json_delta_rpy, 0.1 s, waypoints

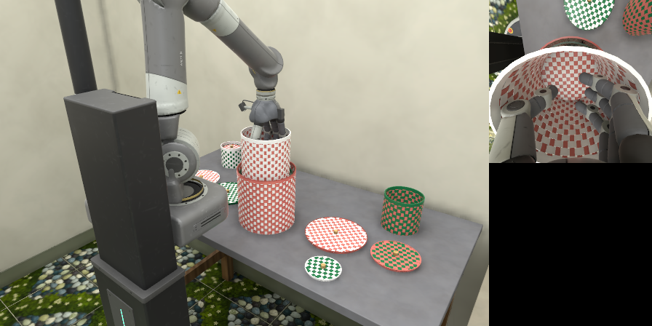R 413 -18 258, -1 0 -100, 100 1 -1, 50, tips 0 -36 177, 30 23 177, 0 38 178, -30 21 177. Base. Camera -487 -698 718, 69 60 -41, 64 -77 -3

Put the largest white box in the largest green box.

{"arm": {"position": {"x": 0.6, "y": 0.0, "z": -46.3}, "rotation": {"roll": 0.0, "pitch": -0.2, "yaw": 0.0}, "grip": 0.50, "thumb": {"thumb_x": 0.0, "thumb_y": -15.9, "thumb_z": -2.1}, "index": {"index_x": 0.0, "index_y": 11.0, "index_z": 0.6}, "middle": {"middle_x": 0.0, "middle_y": 10.1, "middle_z": -0.8}, "ring": {"ring_x": 0.0, "ring_y": 10.6, "ring_z": 1.6}}}
